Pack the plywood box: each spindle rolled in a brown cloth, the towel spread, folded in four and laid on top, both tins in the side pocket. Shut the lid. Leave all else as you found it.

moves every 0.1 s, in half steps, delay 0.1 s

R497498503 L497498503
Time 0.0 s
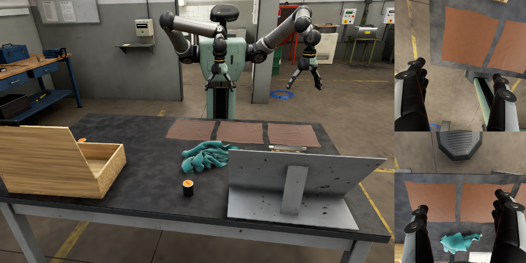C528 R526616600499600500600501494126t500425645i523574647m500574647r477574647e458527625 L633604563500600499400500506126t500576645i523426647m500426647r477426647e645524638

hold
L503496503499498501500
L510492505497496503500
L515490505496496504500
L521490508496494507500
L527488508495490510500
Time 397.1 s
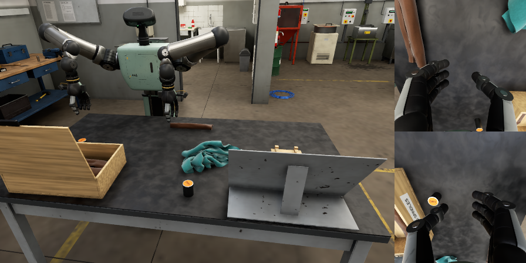C528 R344626562500600499517501599047t500467645i523531647m500531647r477531647e299536620 L464634550500600500483500402044t500532645i523470647m500470647r477470647e528543583

B449522499
B456518500
B464515500
B475511499
B486506500
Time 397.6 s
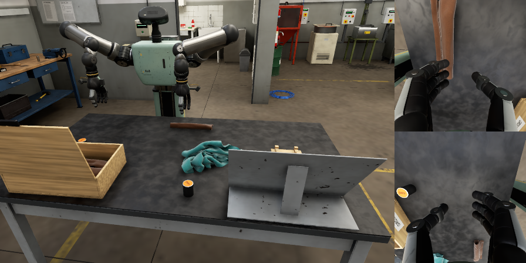C528 R357626583500600499517501599047t500467645i523531647m500531647r477531647e312536640 L477634571500600499482499402044t500532645i523470647m500470647r477470647e540543603

hold
hold
hold
hold
hold
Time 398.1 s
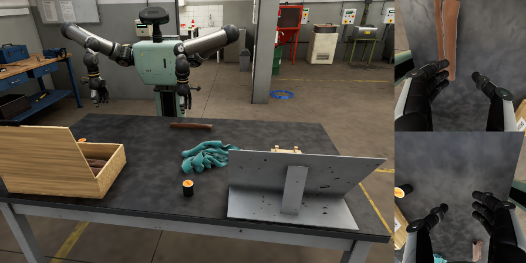C528 R357627583500600500517500599047t500467645i523531647m500531647r477531647e312536641 L477634571500600500482500402044t500532645i523470647m500470647r477470647e541543604

hold
hold
hold
L504508504
R500498503 L512520510
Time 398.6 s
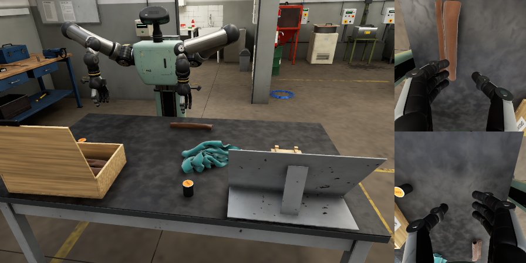C528 R357626584500600499517501599047t500467645i523531647m500531647r477531647e313536641 L477634571500600500482500402044t500532645i523470647m500470647r477470647e541543604

L519530515
L522536518503498500500
L523540519
L522542518
L521542516
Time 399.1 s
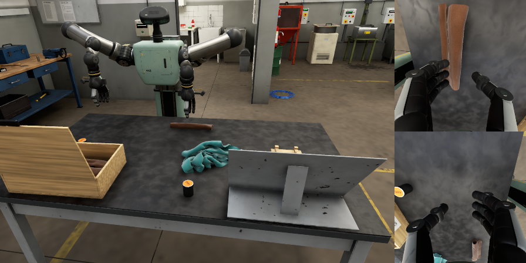C528 R357626584500600499517501599047t500467645i523531647m500531647r477531647e312536642 L483645575500600501483501401044t500532645i523470647m500470647r477470647e547550605

L518540513501498499500
L515542510e503516494
L510540507
L505530506
L504520504
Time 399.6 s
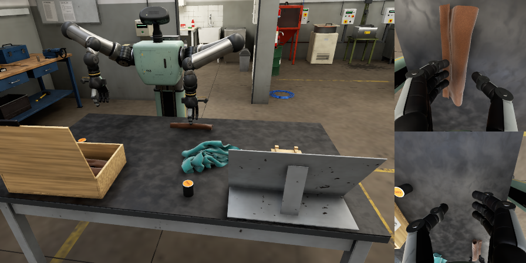C528 R357626584500600499517501599047t500467645i523531647m500531647r477531647e313536642 L486655577501600502484502401044t500532645i523470647m500470647r477470647e548555604

hold
hold
L499498501
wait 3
L500504503
L500512503
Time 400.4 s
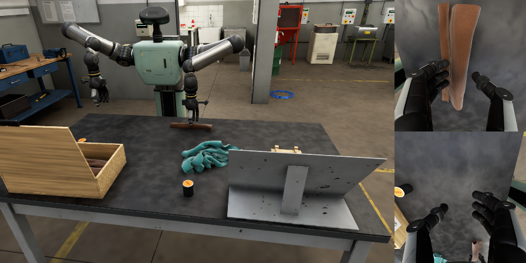C528 R357626584500600499517501599047t500467645i523531647m500531647r477531647e313536642 L487657577500600502484502401044t500532645i523470647m500470647r477470647e548556603

L500518503
L501518501
L501518501
L499518501
L499514501e502520493
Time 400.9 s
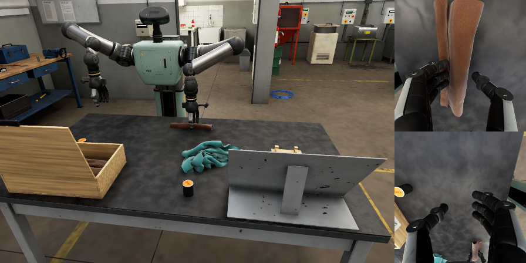C528 R357626584500600499517501599047t500467645i523531647m500531647r477531647e313536642 L487662577501600502484502401044t500532645i523470647m500470647r477470647e548558602

L500508503e504522496
L500504503e502516496
Le500504497
hold
hold
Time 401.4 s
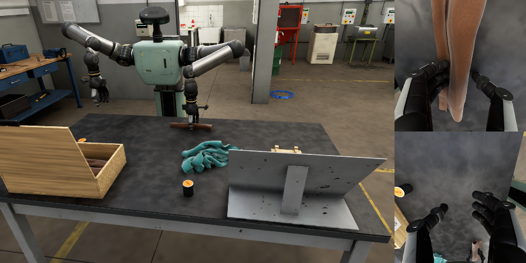C528 R357626584500600499517501599047t500467645i523531647m500531647r477531647e313536642 L487664577500600502484502401044t500532645i523470647m500470647r477470647e548561601

hold
L501504501
L501510501
L500510503
hold
L500508503
